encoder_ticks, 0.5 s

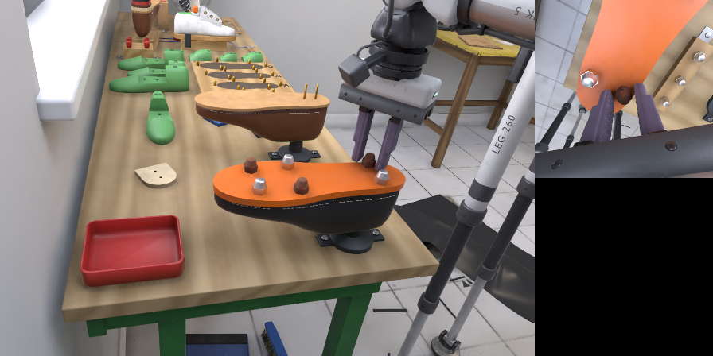R joints -45 103 75 128 70 93 -106, 572 -134 131, 0 0 -100, 35 -94 0, 25. Torso joints 591. Camera 998 189 395, -52 -67 -53, -82 56 10
1537,3225,2902,3506,2846,3106,841,25,591

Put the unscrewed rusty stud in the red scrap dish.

1537,3227,2899,3503,2843,3108,846,7,591
